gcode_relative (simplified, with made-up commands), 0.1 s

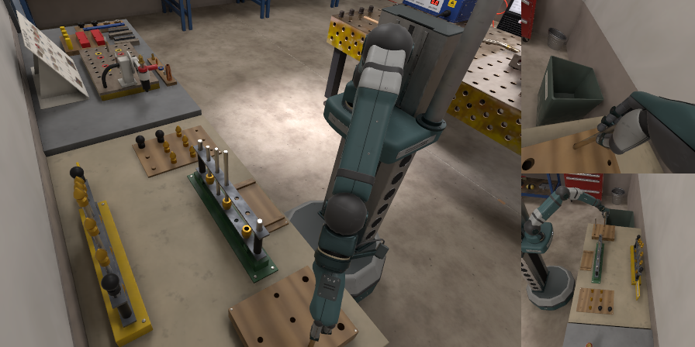R 602 442 173, 0 0 -100, 79 62 0, 4, tips 15 35 124, 24 52 125, 6 56 125. Base. Camera 881 586 837, -43 -59 -69, -83 55 5

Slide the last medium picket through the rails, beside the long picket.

G91 G1 X0.0 Y0.0 Z7.5 A0.0 B0.0 C0.0 S0.0
